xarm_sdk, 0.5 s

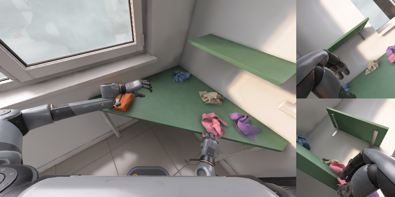R 336 -354 785, 71 -38 -60, 52 -29 80, 10, tips 17 31 124, 25 59 125, 6 58 125, -14 58 121. L 546 10 955, 22 -63 -75, -25 70 -67, 42, tips 16 -18 123, 26 -76 125, 6 -76 124, -15 -76 121. Base. Head 0 50. Camera 127 0 1407, 64 0 -77, 0 -100 0
right.set_servo_cartesian([336.3, -354.4, 785.5, 126.7, -0.4, 61.8])
right.set_gripper_position(92)
right.move_thumb(16.8, 31.3, 123.8)
right.move_index(24.6, 58.7, 124.7)
right.move_middle(5.6, 57.6, 125.0)
right.move_ring(-13.6, 58.3, 120.9)
left.set_servo_cartesian([546.1, 10.0, 955.0, -138.3, -0.3, -160.7])
left.set_gripper_position(368)
left.move_thumb(16.5, -17.7, 123.3)
left.move_index(26.2, -75.6, 124.5)
left.move_middle(5.6, -76.0, 124.3)
left.move_ring(-15.2, -76.4, 121.2)
base.move(0.0, 0.0, 0.0)
head.move(0.1, 50.5)

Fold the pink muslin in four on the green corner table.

right.set_servo_cartesian([337.9, -355.7, 786.7, 125.6, -0.6, 61.8])
right.set_gripper_position(0)
right.move_thumb(16.9, 42.0, 123.7)
right.move_index(23.2, 48.6, 124.4)
right.move_middle(5.6, 48.2, 124.7)
right.move_ring(-13.2, 48.7, 121.1)
left.set_servo_cartesian([546.1, 10.0, 954.9, -138.2, -0.3, -160.8])
left.set_gripper_position(372)
left.move_thumb(16.6, -17.5, 123.3)
left.move_index(26.6, -76.2, 124.5)
left.move_ring(-15.7, -76.4, 121.2)
